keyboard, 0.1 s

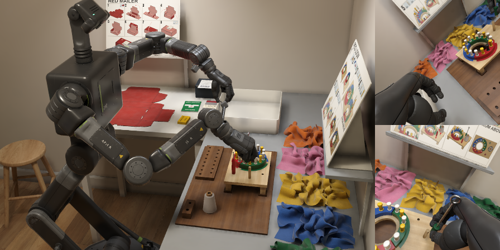R 173 878 1425, 14 95 28, 93 -3 -37, 5, tips 15 37 124, 24 56 126, 7 57 126, -10 42 56, -22 42 51. L 111 829 1821, 0 100 0, -92 0 39, 20, tips 15 -29 124, 24 -64 125, 6 -65 125, -10 -40 66, -21 -39 60. Base. Camera 1039, -2 46 89, 100 5 0

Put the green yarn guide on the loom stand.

R> d18 f5 w8 x5
